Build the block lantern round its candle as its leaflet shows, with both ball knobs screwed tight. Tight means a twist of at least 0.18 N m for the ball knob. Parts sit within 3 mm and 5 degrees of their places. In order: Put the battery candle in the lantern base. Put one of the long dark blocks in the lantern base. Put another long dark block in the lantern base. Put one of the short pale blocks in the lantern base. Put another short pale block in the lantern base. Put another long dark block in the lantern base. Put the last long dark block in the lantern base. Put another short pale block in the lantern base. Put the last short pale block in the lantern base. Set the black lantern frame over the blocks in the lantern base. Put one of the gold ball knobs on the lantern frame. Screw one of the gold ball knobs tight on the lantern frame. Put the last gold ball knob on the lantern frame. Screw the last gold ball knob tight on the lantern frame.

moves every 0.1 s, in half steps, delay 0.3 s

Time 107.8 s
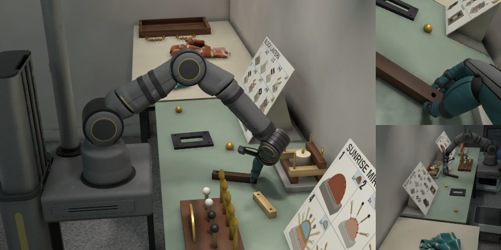C525 R541704598470595508526500597019t513523605i518554606m503554606e495607573

Rt502521493m500495498
R500490500i499486495m500494497
R500478500
R500460500i500485495
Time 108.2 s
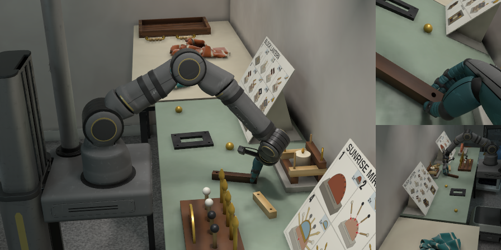C525 R541704598470595508526500597017t513524604i517553605m504554605e495607573

R500448497m500494498
R500448497e481472508
R500460497
R500476500
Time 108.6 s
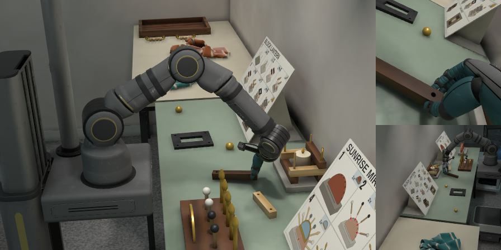C525 R541701598470595508526500597017t512524604i517553605m504554604e493605573

hold
hold
hold
R501486498
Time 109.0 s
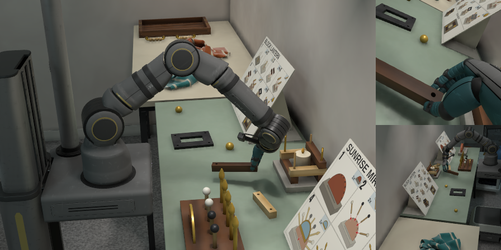C525 R541694598470595508526500597017t512524604i518553606m503554605e491601574

R501468498500502500500
R508434496500508500500
R518410491502520501500
R539404480500548503500
R561416470502574504500
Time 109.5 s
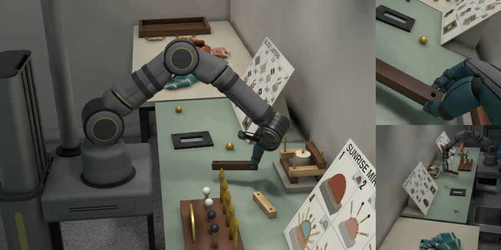C525 R541692598470595508526500597017t512524604i518553606m503554605e490600573

R576438464503592505500
R580458462506598505500
R580470462505600504500
R580476462506600502500t504520493i499486495e479486513
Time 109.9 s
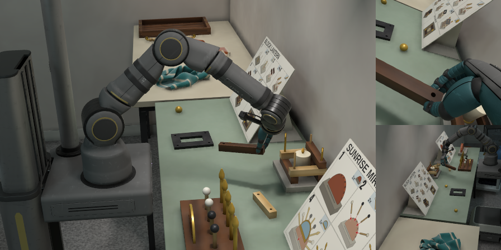C525 R547677595472595515548501588017t512524604i518553606m503554605e484593572

R575478466504592501500
R567482469506582499500
R549486478503562500500
R533490485503542500500
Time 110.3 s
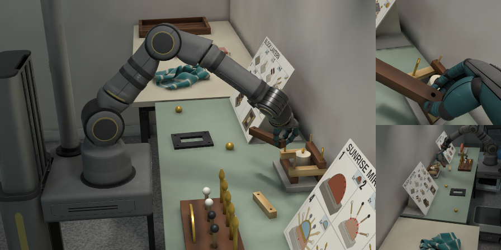C525 R561670590483593531588501547017t513524604i518553606m503554605e480589571

R516494493501522498500
hold
hold
hold
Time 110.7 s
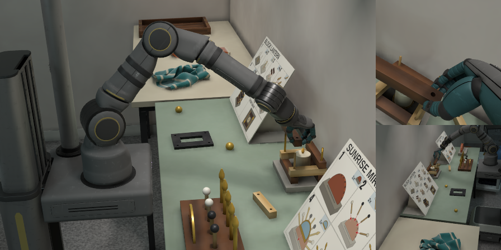C525 R571668586497592538600500508017t514524604i518553606m503554605e478589574

hold
hold
R501500498
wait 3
R494508501
R489516504501498498500
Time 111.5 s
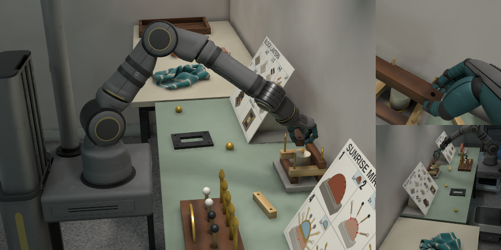C525 R572667585499592538600500504017t514524604i518553606m503554605e478589575

R488524505501496498500
R488526505501494498500
R492526504
R496524502
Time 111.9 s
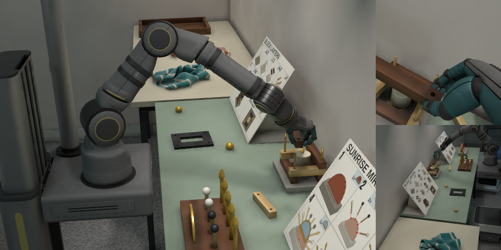C525 R571669586499592538600499504017t514524604i518553606m503554605e478589575

R498520499
R500518497
hold
R500506500
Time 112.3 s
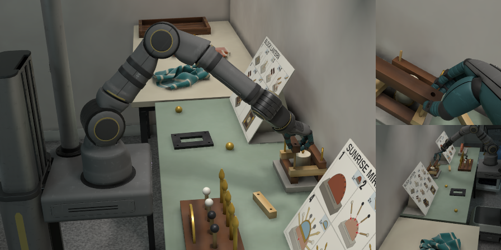C525 R570673587499592539600499506017t514524604i518553606m503554605e479589574

Rt501520493m500495498
hold
hold
R500506500498498499500
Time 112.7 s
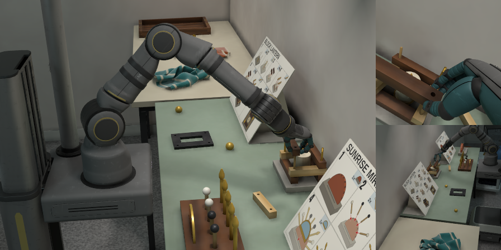C525 R570676586499592539600499506017t514524604i518553606m503554605e480590574

R500516500497498497500
R500534500
R500546500
R498550499
R500544497
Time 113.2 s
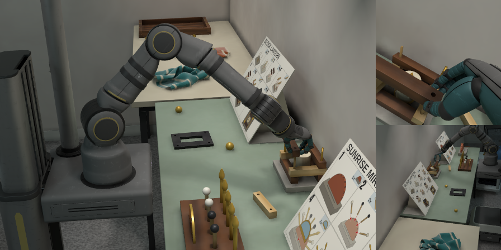C525 R570677587499593538600498507017t513524604i518553606m503554605e481590573

R498532499501500498500
R500522497503500500500t502515495i499489496m500496499
R501512498t500505499i500496499m500499500
Rt500499500i500501500m500501500
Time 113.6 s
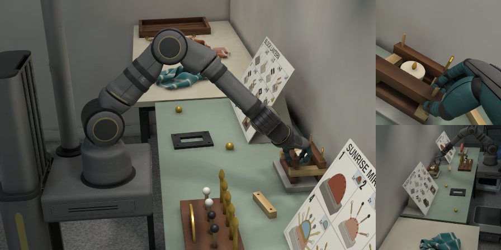C525 R570685587499593537600498507017t513524604i518553606m503554605e484593573

Rt500499500i500501500m500501500
R498500499t500499500i500502500m500502500
Rt500498500i500502500m500503500
Rt500495500i500507500m500505500
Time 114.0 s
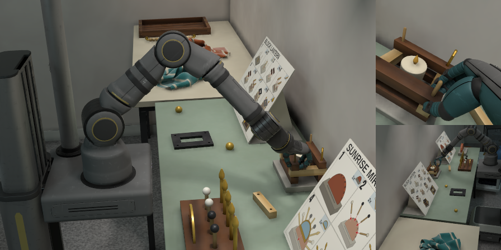C525 R570688587499592539600498507020t513522604i518554606m503555605e486595572

Rt500496500
Rt500498500i500504499
hold
hold
hold
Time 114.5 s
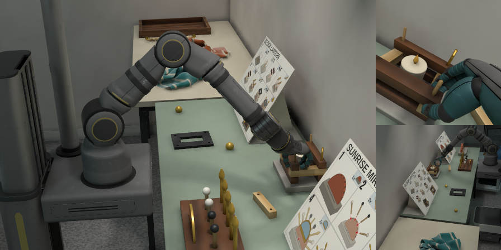C525 R570688587499592539600498507029t513518604i518560606m503559605e486595572

R500484500i500499500
R501466498
R503430497500502500500
R506410487500508500500t500498500i500503500m500503500
R526438449497532500500e477480512
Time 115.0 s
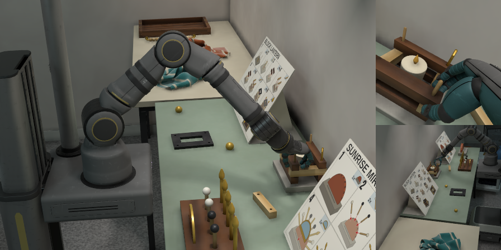C525 R570687587499592538600498507030t513518604i518561605m503560605e485595572

R548490407493558502500t500498500
R565538377491578505500
R568558370491584505500
R562566380493578505500
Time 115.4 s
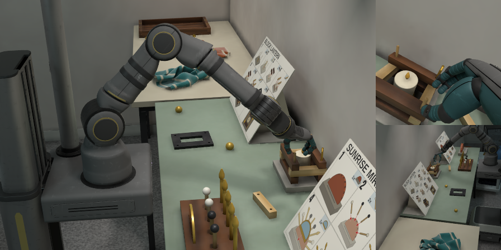C525 R571675584502592538600497501033t513517604i518563605m503562605e480590573

R553568401492566504500
R535564435495544503500
R519552467
R507532488498508499500
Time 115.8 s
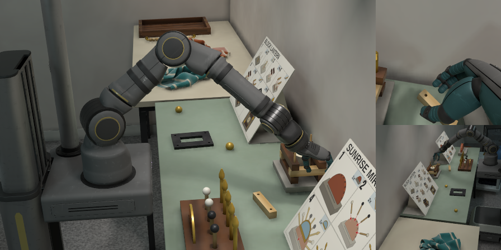C525 R582683563514594530590500457035t513516604i518564605m503563605e488599578

R501516496
hold
hold
hold
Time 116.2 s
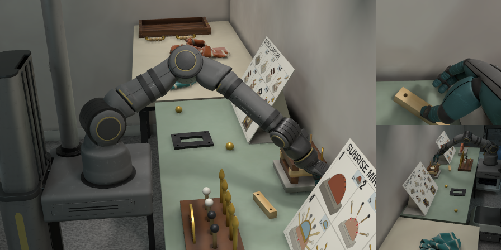C525 R587692555518595525580501441035t513516604i518564605m503563605e493609582

R500510500
R500524500
R500540497
R500550497e515522484
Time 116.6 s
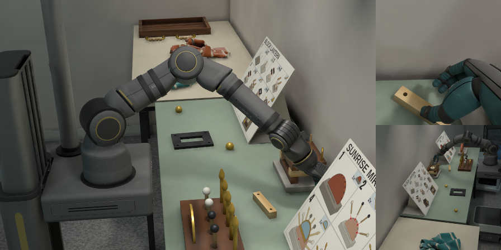C525 R587693554518595525580500440035t513516604i518564605m503563605e494609581

R500548497e514520483
R498542499e513518485
Re506508489
R500510497
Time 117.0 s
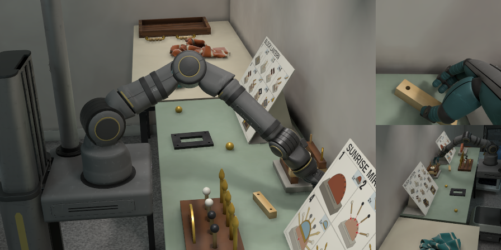C525 R587700554518595525580500440035t513516604i518564605m503563605e495611580

R500502500
Rt500503500i500498500m500497500
Rt500509500i500492500m500492500
Rt500512500i500489500m500488500
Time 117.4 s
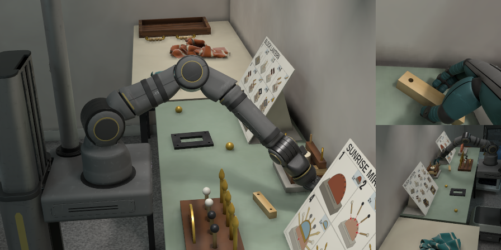C525 R587704554518595525580500440035t513516604i518564605m503563605e497613578

Rt500511500i500489500m500489500
Rt500501500i499500500m501500500
Rt501508497i499498498m501499498
Rt502517494i499493497m501497497
Rt502519493i500489496m500494497
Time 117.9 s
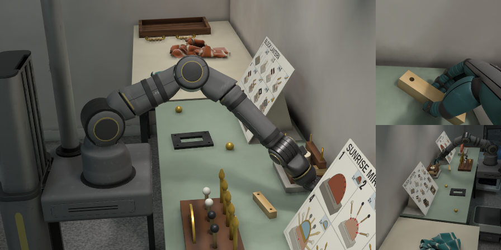C525 R587704554518595525580500440019t513523605i518555606m503554606e497614578

Ri500487496m500492497
R501490498t501517494
R501478498
R500460500i499488497
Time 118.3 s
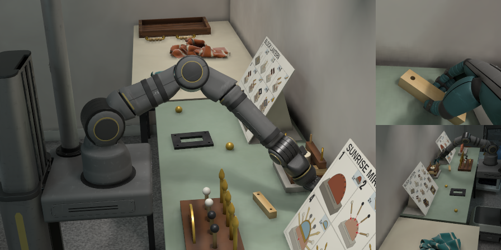C525 R587704554518595525580500440017t513526604i518556605m504556605e497614578

R498448499
R498448499
R500460497
R500478500
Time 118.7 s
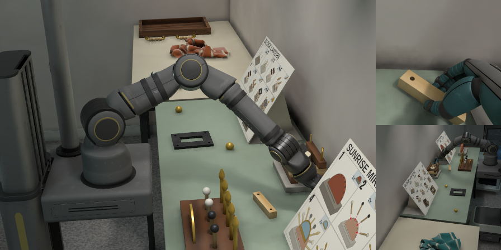C525 R587702554518595525580500440017t513526604i518555605m504555605e496612579

hold
R500496500
hold
hold
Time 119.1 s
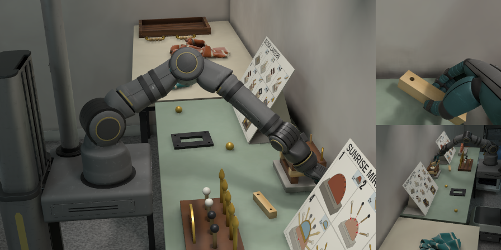C525 R587694554518595525580500440017t513526604i518555605m504555605e494609581

R498488499503504505500
R494472501506510515500
R488442505513520531500
R481412513517534545500
R472386531520552548500
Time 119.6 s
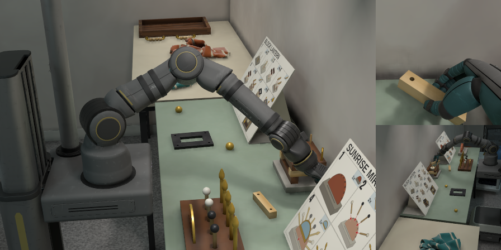C525 R587694554518595525580500440017t513526604i518555605m504555605e494610582

R463376555517566542500
R460392596502574517500e463500570
R463420627482576493500e438520610
R471458636463570472500
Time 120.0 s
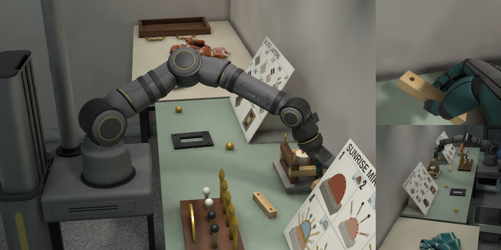C525 R584681557502595532566523429017t513526604i518555605m504555605e493612587

R476484620455560463500
R488506578461542466500
R494516539473526473500
R500514510487514484500
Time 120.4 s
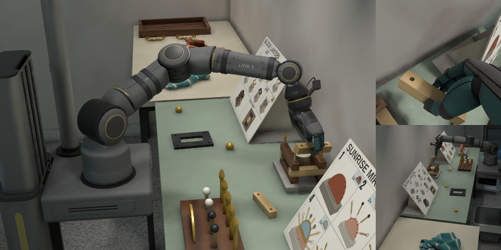C525 R578666575514596524529520406017t513526604i518555605m504555605e484614603

hold
hold
hold
R503508505
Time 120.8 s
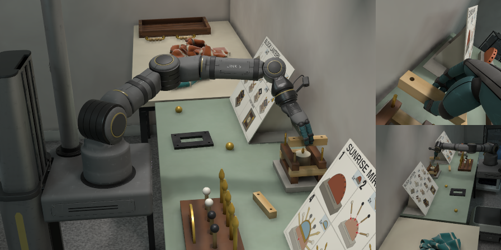C525 R577667584533594501510498401017t513526604i518555605m504555605e478625613

R508516512
R513524519
R513526519
R510526513
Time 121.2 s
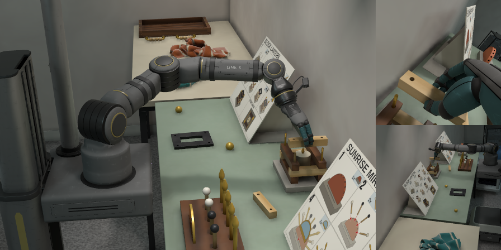C525 R577668585534594501509497400017t513526604i518555605m504555605e478625614

R505524507
R502522501
R500518497
R500512497
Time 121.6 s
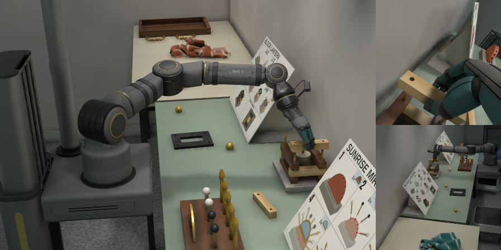C525 R579673588534594501509497400017t513526604i518555605m504555605e480628613

hold
hold
hold
R500508500
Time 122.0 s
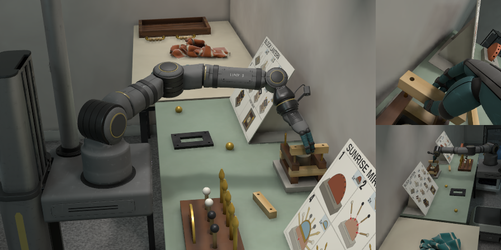C525 R579676588534594501509497400017t513526604i518555605m504555605e480630613

R500516500499500502500
R500526500i500488496m500494498
R500530497
R498528499501500498500
R498522499t501513496i499491497m500495499
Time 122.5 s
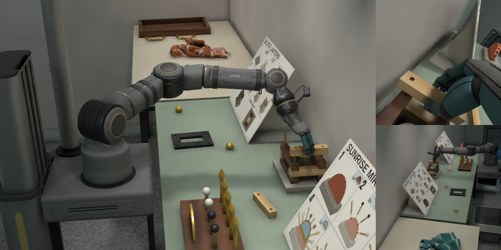C525 R579677588534594501509497400017t513526604i518555605m504555605e480630613

R500512500t500505499i500497499m500498500
Rt500499500i500501500m500501500
Rt500499500i500501500
Rt500498500i500501500m500502499
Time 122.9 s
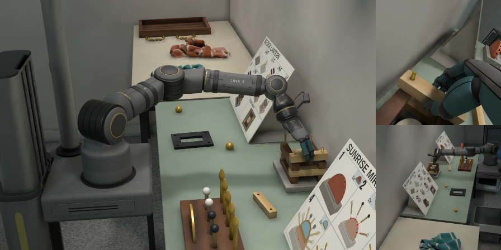C525 R579682588534594501509497400017t513526604i518555605m503555605e480633613

Rt500498500i500502500m500502500
Rt500496500i500504500m500504500
Rm500503500
Rt500497500i500502500
Rt500498500
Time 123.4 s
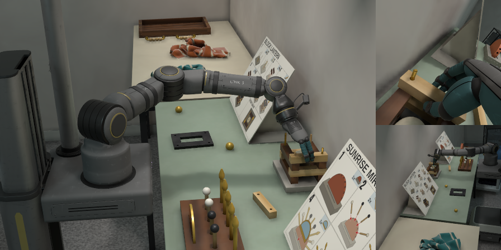C525 R579683588534594501509497400022t513523604i518558605m503558605e480633613

Rt500498500
Ri499500500
hold
R500500497
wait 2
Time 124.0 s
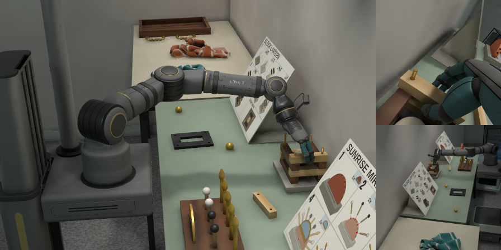C525 R579683589534594501509497400030t513519604i518561605m503561605e480633613

R500486497
R500470497501498498500t500497500i500502500m500502500
R500446490501488498500
R502438478500474500500m500502500e478458508
R503458458502446501500e472438506
R501492442500422503500
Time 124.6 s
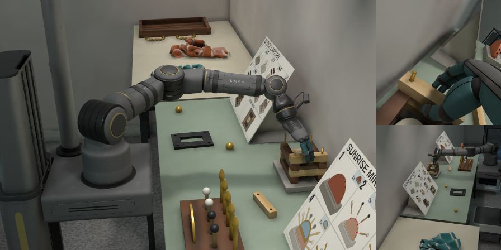C525 R579681588534594501510497401031t513518604i517561605m503561605e480632613

R494520428500408503500
R487532425499404502500
R478530433500414500500
R475522446500426500500
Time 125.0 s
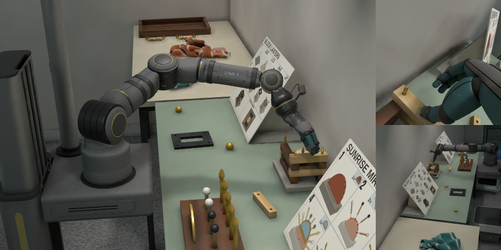C525 R580674583532594511536499407035t513516604i517563605m503563605e476622614

R473514454500436500500e518402313
R470508457500440500500e507432315
R466506457500442500500e497456330
R460504457501442498500e490476357
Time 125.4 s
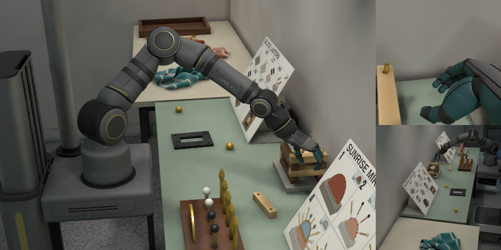C525 R577679573522595524574500433035t512516604i517563605m503563605e479597593

R451508455501438498500e487488383
R428516446500426500500e482496402
R407524437500416500500e485502418
R401534437502416501500
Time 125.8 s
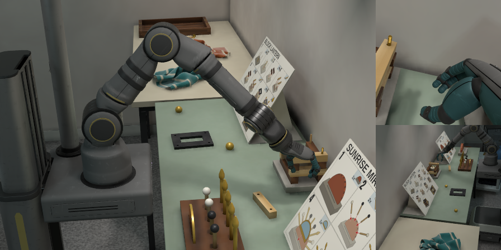C525 R570682565511595529594500467035t512516604i517563605m503563605e479588564

R414542447502430501500
R445546466502454501500
R473542483
R492528494
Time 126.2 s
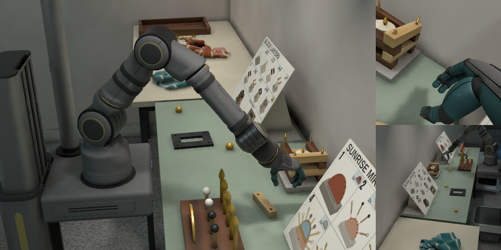C525 R555686555497595530599499512035t513516604i517563605m503563605e477588550

hold
hold
hold
R500510500
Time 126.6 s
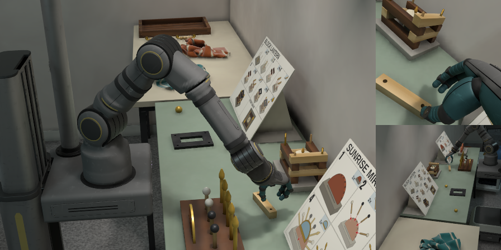C525 R548692551491595529595499531035t512516604i517563605m503563605e479591544

R502522501502500501500
R502540504
R502550504
R502548501
